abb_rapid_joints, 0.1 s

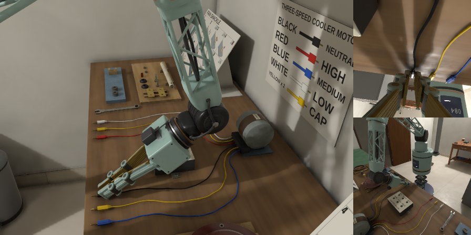R joints -19 60 102 16 70 6, 496 259 28, -79 0 -62, 0 -100 0, 11. Torso joints 154. Camera 541 -390 651, 18 82 -54, 98 -21 1
MoveAbsJ [-19.4,60.0,101.6,16.4,69.6,6.4], vmax, fine, tool0;
g_MoveTo 11.4;
Set_torso [154.4];

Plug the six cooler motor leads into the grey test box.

MoveAbsJ [-19.4,55.6,105.3,17.1,64.6,6.1], vmax, fine, tool0;
g_MoveTo 0.1;
